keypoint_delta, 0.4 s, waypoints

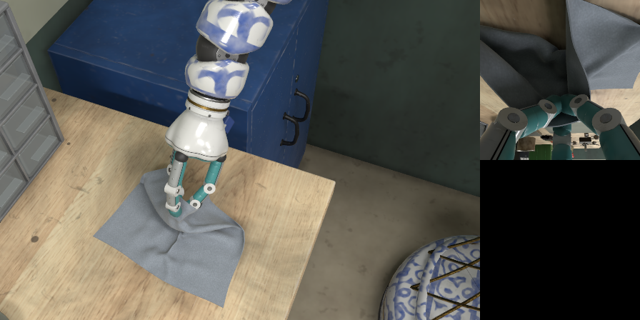R -90 689 436, -28 82 -50, 56 -29 -78, 0, tips 0 -5 148, 5 4 149, -8 7 148. Camera 760, 0 80 60, 100 0 0

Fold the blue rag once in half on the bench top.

R497477491480511529521490472t500527482i468481471m531480474
